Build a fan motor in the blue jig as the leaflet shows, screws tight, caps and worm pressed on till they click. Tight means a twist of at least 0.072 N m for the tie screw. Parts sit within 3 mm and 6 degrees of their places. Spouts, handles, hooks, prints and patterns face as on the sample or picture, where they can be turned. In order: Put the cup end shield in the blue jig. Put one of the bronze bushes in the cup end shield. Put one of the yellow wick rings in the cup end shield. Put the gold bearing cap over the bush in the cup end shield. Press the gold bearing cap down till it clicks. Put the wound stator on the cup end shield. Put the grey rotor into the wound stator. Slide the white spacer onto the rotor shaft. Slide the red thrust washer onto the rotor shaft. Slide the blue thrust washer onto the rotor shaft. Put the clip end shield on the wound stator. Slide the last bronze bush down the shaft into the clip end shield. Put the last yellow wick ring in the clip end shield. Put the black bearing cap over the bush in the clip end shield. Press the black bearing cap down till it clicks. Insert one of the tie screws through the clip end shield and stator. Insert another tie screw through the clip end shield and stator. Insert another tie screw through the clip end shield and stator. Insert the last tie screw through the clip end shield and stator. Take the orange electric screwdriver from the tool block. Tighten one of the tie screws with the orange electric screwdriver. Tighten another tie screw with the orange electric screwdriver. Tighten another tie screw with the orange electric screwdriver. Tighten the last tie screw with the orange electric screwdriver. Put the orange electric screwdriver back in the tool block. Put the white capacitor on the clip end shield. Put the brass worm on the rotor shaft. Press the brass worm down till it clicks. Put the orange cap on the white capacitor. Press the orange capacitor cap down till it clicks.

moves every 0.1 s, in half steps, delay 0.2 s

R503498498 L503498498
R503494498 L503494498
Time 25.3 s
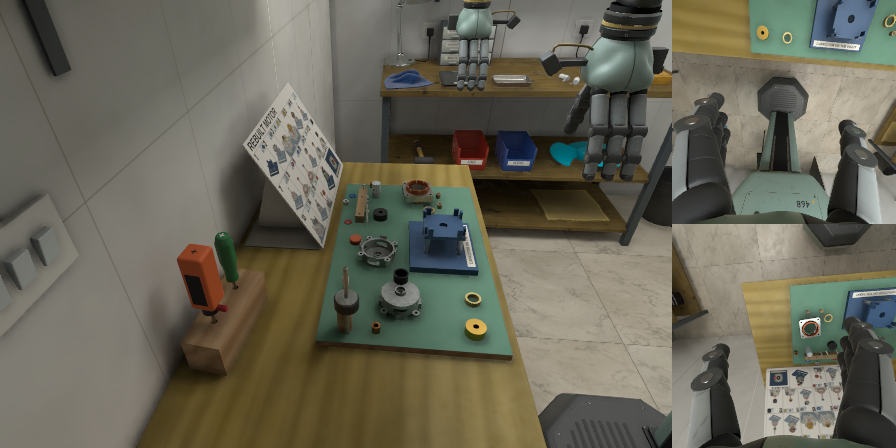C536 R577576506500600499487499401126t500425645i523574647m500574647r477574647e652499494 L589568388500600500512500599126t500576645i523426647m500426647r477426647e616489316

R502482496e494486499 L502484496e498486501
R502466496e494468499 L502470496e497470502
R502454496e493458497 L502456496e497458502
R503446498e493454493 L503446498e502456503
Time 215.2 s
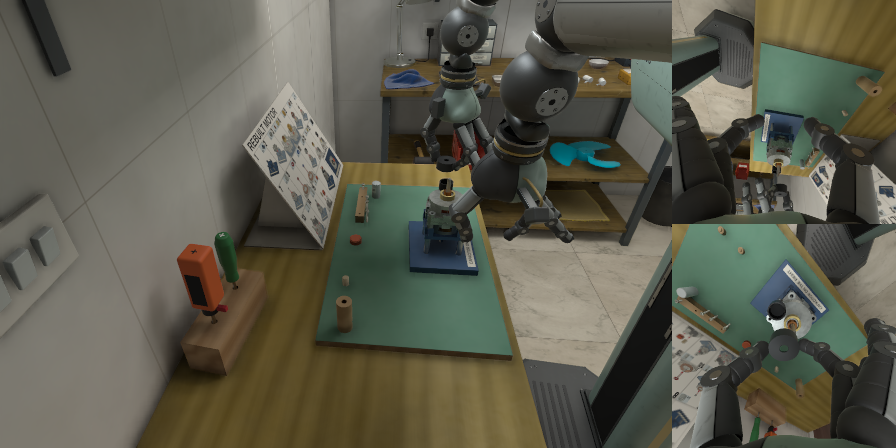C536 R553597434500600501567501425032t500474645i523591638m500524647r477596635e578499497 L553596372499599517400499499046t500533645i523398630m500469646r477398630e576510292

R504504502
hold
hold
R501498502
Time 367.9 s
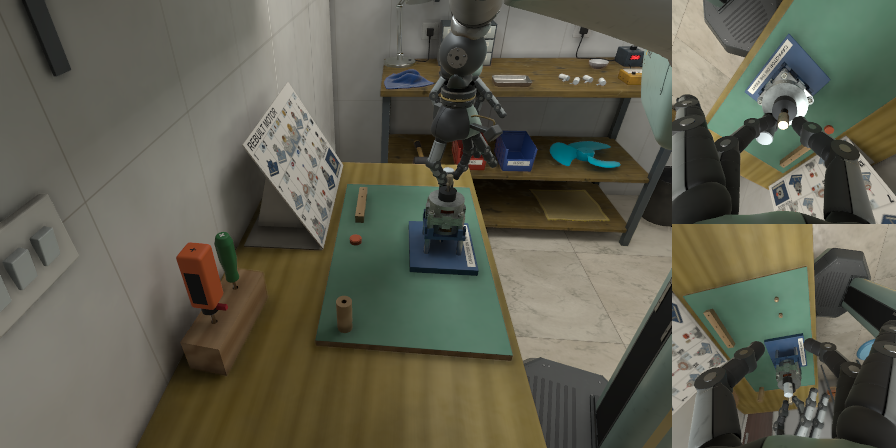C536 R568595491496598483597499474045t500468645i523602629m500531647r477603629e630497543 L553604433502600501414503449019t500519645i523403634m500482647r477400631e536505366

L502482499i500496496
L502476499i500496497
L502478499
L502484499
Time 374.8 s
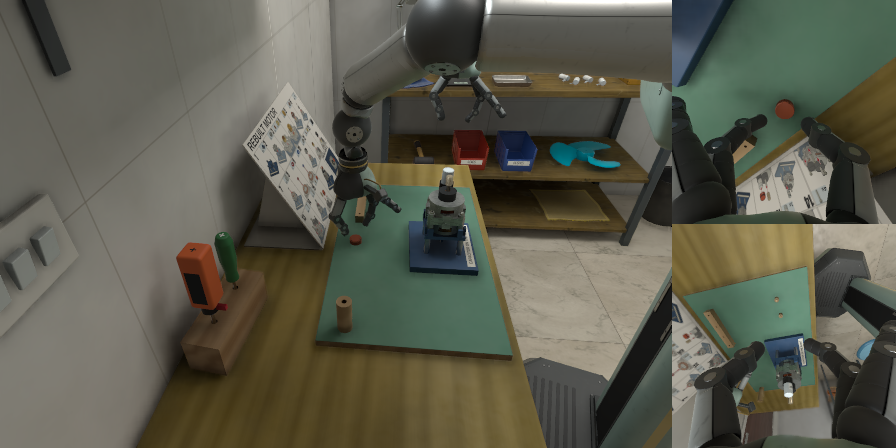C536 R568595491496598483597500474045t500468645i523602629m500531647r477603629e630497543 L506640441503600500416503445039t500529645i523397629m500473647r477397629e534529384

hold
hold
hold
L503508500501498502500
L503518500
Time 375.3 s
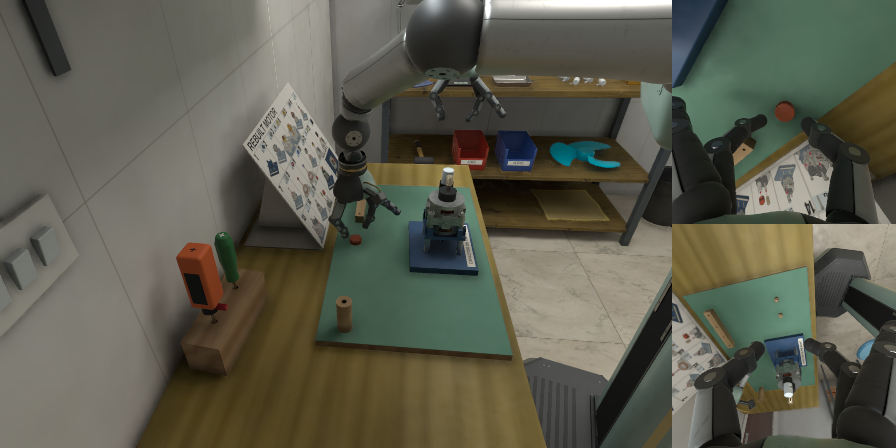C536 R568595491496598483597499474045t500468645i523602629m500531647r477603629e630497543 L506641441503600501416503445039t500529645i523397629m500473647r477397629e534529384

L503522498
L503522498
L502518499
L502512499
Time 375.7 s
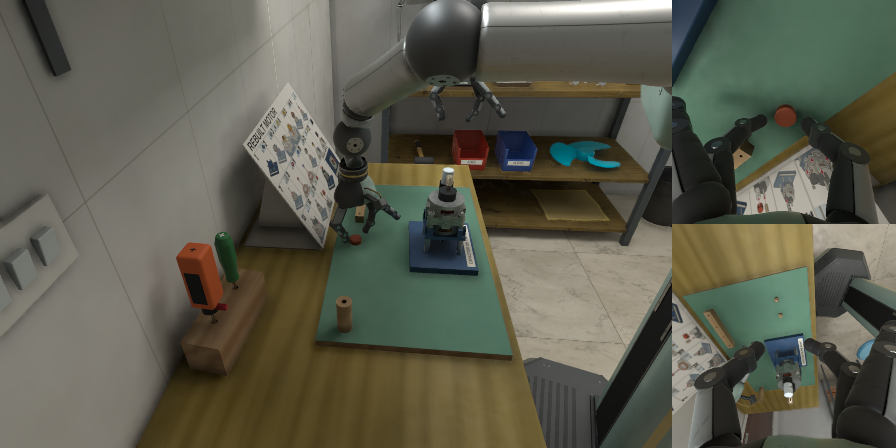C536 R568595491496598483597499474045t500468645i523602629m500531647r477603629e630497543 L506646441502600501417502444039t500529645i523397629m500473647r477397629e535532385

L502504499
L503502498
hold
hold
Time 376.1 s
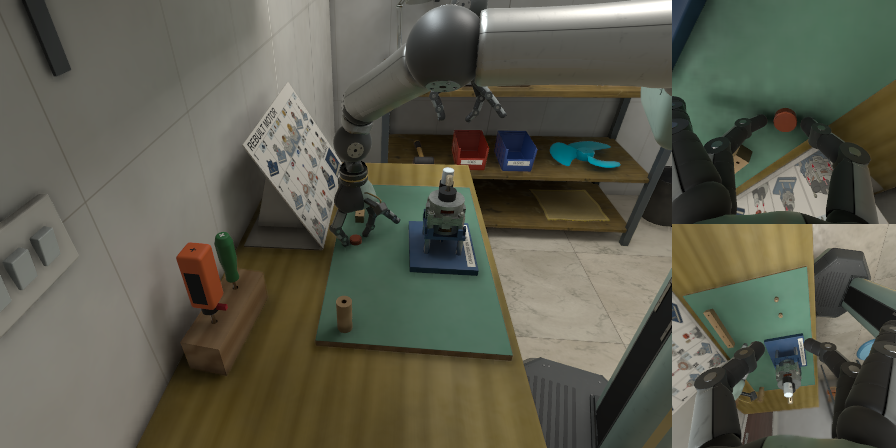C536 R568595491496598483597500475045t500468645i523602629m500531647r477603629e630497543 L506647441502600501417502444039t500529645i523397629m500473647r477397629e535534386

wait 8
Lt500497500m500504500
Lt500495500m500505500
Lm500505500
Lt500495500m500505500
Lt500495500m500505500
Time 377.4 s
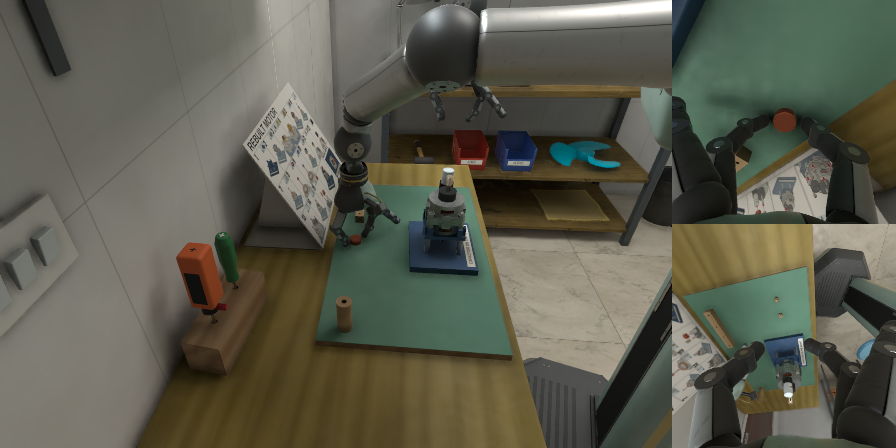C536 R568595491496598483597499475045t500468645i523602629m500531647r477603629e630497543 L506647441501600501417502444033t500528645i523397629m500477647r477397629e535534386

Lt500494500m500505500
Lm500505500
Lt500494500m500505500
Lt500493499m500505500
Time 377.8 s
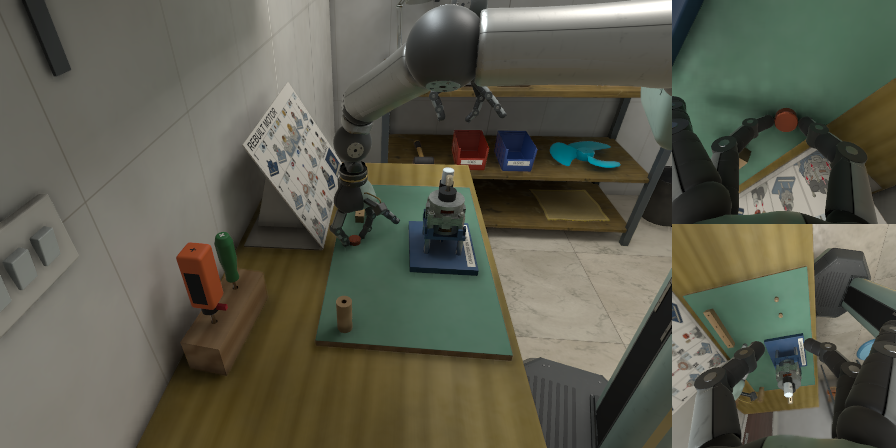C536 R568595491496598483597499475045t500468645i523602629m500531647r477603629e630497543 L506647441501600501417501444027t500526646i523397629m500482647r477397629e535533386

Lt500496499i500502502m500503499r500502502
Li500504504r500504504
Li500505505m500503498r500505504
Li500504503r500503502
Li500501501
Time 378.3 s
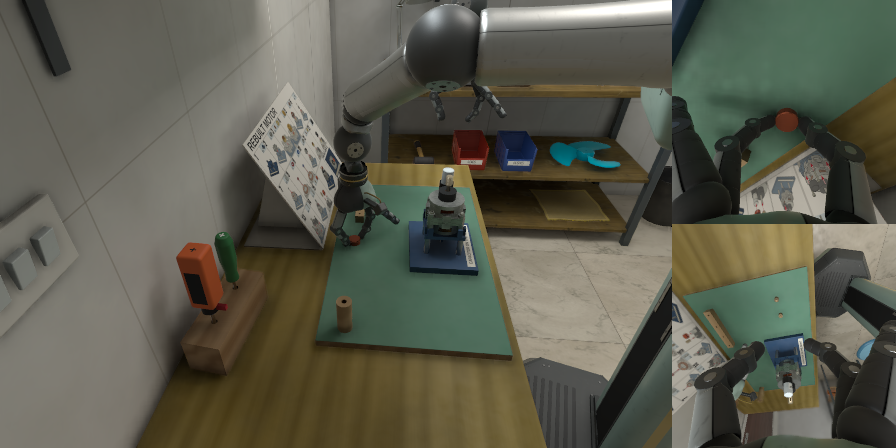C536 R568595491496598483597499474045t500468645i523602629m500531647r477603629e630497543 L506647441501600501417501444025t500526646i523399631m500483647r477399631e535533386

Li500501500m500502499
L504496499i500502501r500497497
L504486499
L506464498
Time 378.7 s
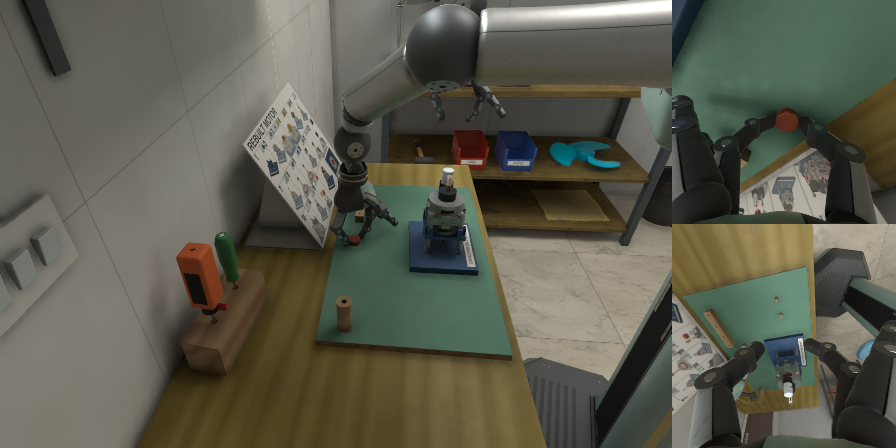C536 R568595491496598483597499474045t500468645i523602629m500531647r477603629e630498543 L506647441501600501417501444025t500526646i523403634m500483646r477406636e535533386

L515442497500500500500
L530424498
L549408500498500501500
L563402499e503434476
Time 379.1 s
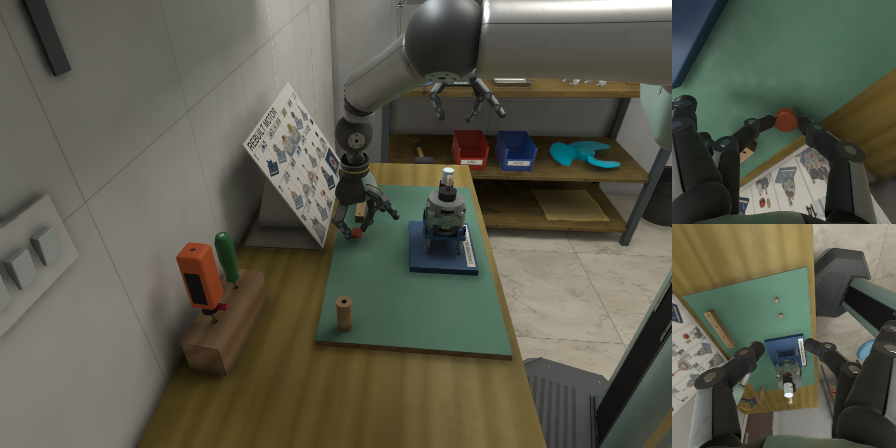C536 R568595491496598483597499474045t500468645i523602629m500531647r477603629e630497543 L508638442502600501417502444025t500525645i523405635m500482646r477406637e534526381

L573406500498500501500e506436481
L582410501e509444489
L588416499496502501500
L589422498
